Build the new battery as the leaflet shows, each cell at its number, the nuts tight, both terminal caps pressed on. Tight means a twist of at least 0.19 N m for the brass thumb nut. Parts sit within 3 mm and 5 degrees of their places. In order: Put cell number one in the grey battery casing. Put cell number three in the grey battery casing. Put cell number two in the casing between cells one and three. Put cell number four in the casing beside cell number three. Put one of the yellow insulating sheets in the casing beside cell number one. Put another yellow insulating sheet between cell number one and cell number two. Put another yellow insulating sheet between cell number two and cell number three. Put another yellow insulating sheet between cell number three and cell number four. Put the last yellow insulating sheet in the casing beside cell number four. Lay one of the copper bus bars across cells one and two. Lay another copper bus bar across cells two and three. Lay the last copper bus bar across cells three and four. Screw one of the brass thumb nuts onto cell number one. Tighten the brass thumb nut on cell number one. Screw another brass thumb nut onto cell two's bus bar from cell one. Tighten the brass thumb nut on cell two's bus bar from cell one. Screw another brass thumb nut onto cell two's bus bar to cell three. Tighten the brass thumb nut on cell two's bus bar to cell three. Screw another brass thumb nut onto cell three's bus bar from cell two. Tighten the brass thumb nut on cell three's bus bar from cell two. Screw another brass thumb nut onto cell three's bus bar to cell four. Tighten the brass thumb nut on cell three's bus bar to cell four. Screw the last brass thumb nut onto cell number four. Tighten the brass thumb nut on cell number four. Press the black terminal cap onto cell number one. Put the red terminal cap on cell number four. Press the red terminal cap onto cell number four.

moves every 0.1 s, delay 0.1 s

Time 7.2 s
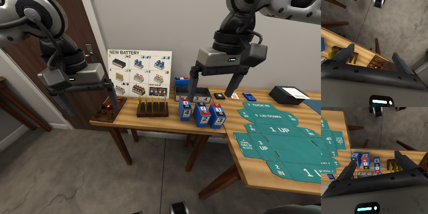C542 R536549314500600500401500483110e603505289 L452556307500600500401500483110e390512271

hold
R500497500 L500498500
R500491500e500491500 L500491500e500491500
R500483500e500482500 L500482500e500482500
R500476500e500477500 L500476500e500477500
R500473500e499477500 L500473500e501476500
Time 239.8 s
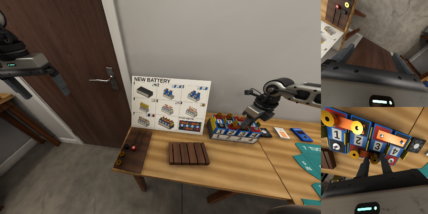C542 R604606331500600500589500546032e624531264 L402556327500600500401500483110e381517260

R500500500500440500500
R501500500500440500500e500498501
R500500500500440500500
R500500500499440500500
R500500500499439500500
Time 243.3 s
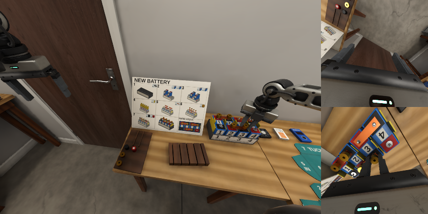C542 R604607331500600500571500430022e624533264 L402558327500600500401500483110e381518260

R500500499500560500500
R500500499500561500500
R500500499500561500500
R500500499500560500500
R500500500500560500500
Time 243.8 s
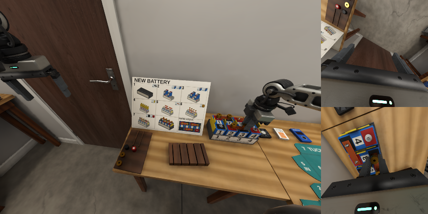C542 R604607331500600500469500405022e624534264 L402558327500600500401500483110e381518259

R500500500500552500510
R500500500500511500500
R500500500500467500500
R500500500500445500500e500497501 Le501500500
R500500500500440500500
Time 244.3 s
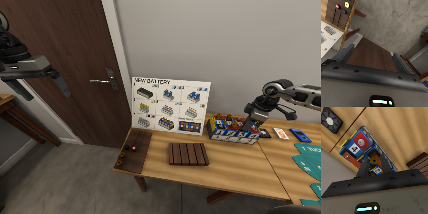C542 R604607331500600500451500413032e624534264 L402558327500600500401500483110e381518260

R499499501500439500500
R500500499499439500500
R500500500500440500500
R500500500500440500500
R500500500500440500500
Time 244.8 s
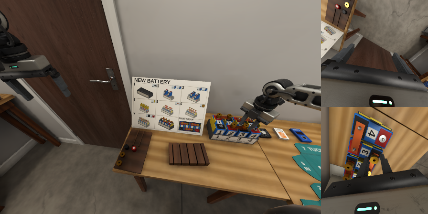C542 R604607331500600500556500417032e624533264 L402557327500600500401500483110e381518260

R500500500500440500500
R500500500500439500500
R500500500500439500500
R500500500500440500500
R500500500500440500500
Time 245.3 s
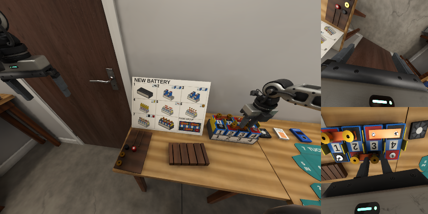C542 R604607331500600500599499515032e624534264 L402557327500600500401500483110e381518260

R500500500500440500500
R501500500499440500500
R501500500499440500500e500497502 Le501500500
R500500501500439501500
R499499501500439501500
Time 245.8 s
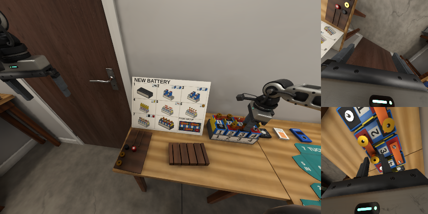C542 R604607331500600500531500595032e624533264 L402557327500600500401500483110e381517260

R500501499500440500500
R500500500500440500500
R500500500500440500500
R500500500500440500500
R500500500500439500500
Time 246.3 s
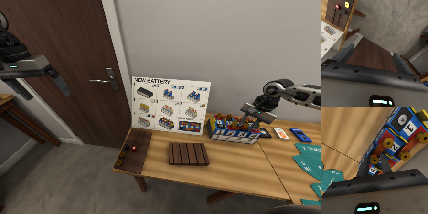C542 R604607331500600500429500570032e624533264 L402557327500600500401500483110e381517260

R500500500500439500500
R500500500500444500500
R500500500500465500500
R500500499500487500500
hold
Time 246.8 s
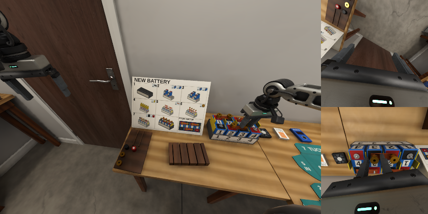C542 R604607331500600500400500490032e624533264 L402557327500600500401500483110e381517260

R500500500
R500500500500504500481
R500500500500525500500
R500500500500547500500
R500500500499558500500
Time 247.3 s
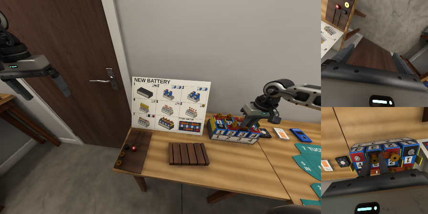C542 R604607331500600500401500514022e624533263 L402557327500600500401500483110e381517260

R500500500499560500500
R500500500500560500500
R500500500500560500500
R501500500500561499500
R501500500500561499500
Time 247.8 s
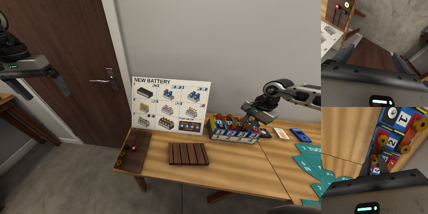C542 R604607331500600500468500595022e624534264 L402557327500600500401500483110e381517260

R501500500500560500500
R501500500500560500500
R501500499500561499500
R501500499500561499500
R501500499500560500500
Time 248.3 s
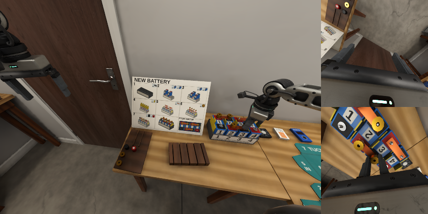C542 R604607331500600500571500570022e624534264 L402557327500600500401500483110e381517259

R500500499500560500500
R500500499500561500500
R500500499500561500500
R500500499500560500500e500497501
R500500499500560500500
